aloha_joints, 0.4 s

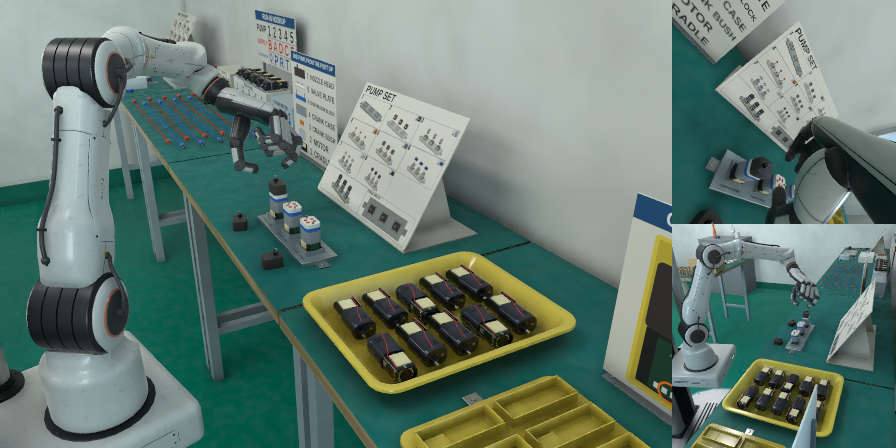R joints -42 18 86 -82 106 38, 565 214 135, -13 -41 -90, 86 -50 10, 29, tips 23 31 156, 23 102 158, 8 62 105, -14 57 94, -30 55 85. Torso joints 308. Base. Camera -145 -846 585, 59 69 -42, 76 -65 -2
[-0.729, 0.308, 1.498, -1.425, 1.843, 0.667, 0.21, 0.023, 0.031, 0.156, 0.023, 0.102, 0.158, 0.008, 0.062, 0.105, -0.014, 0.057, 0.094, -0.030, 0.055, 0.085, 0.308, 0.000, 0.000, 0.000]

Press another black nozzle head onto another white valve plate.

[-0.758, 0.331, 1.494, -1.507, 2.022, 0.880, 0.22, 0.023, 0.031, 0.156, 0.023, 0.102, 0.158, 0.008, 0.062, 0.105, -0.014, 0.057, 0.094, -0.030, 0.055, 0.085, 0.308, 0.000, 0.000, 0.000]
